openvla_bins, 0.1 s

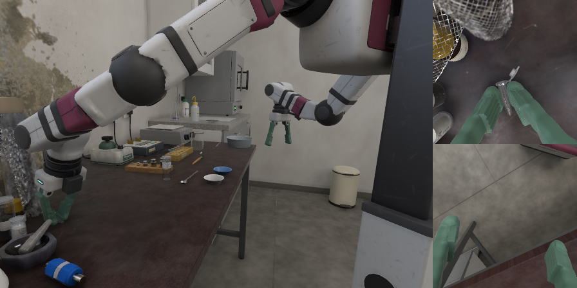R 260 -9 1041, -3 98 19, -86 7 -51, 100. L -363 163 567, -30 90 30, 42 -16 89, 8. Camera 293, 3 -98 -19

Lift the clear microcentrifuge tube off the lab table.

123 128 125 125 135 137 153 131 118 129 127 134 127 15
